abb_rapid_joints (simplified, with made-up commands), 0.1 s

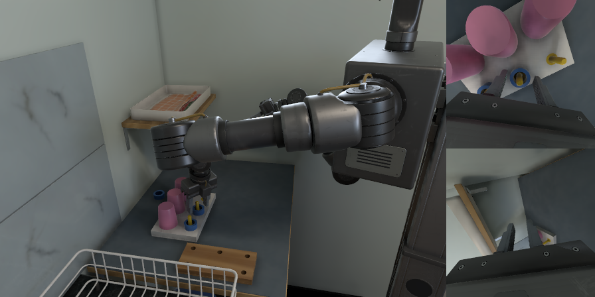R joints 9 -7 -17 137 41 -87 45, 522 -156 1064, 82 27 -50, -47 -15 -87, 25. L joints 80 28 -103 95 -65 -18 133, 545 184 889, 18 -7 -98, -38 -93 -1, 54. Torso joints 823. Base. Camera -3 888 1531, 48 -76 -44, -86 -52 -3
T_ROB_R: MoveAbsJ [8.9,-7.2,-17.1,137.2,41.1,-86.8,45.3], v10, fine, tool0;
T_ROB_R: g_MoveTo 25.1;
T_ROB_L: MoveAbsJ [80.0,27.9,-103.1,95.4,-65.1,-18.5,132.8], v10, fine, tool0;
T_ROB_L: g_MoveTo 54.1;
Set_torso [823.3];
Set_base [0.0,0.0,0.0];

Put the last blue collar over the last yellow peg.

T_ROB_R: MoveAbsJ [8.9,-7.2,-17.1,137.2,41.1,-86.8,45.4], v10, fine, tool0;
T_ROB_L: MoveAbsJ [82.2,28.7,-101.9,98.2,-67.9,-17.3,135.2], v150, fine, tool0;
Set_base [0.1,0.0,0.0];
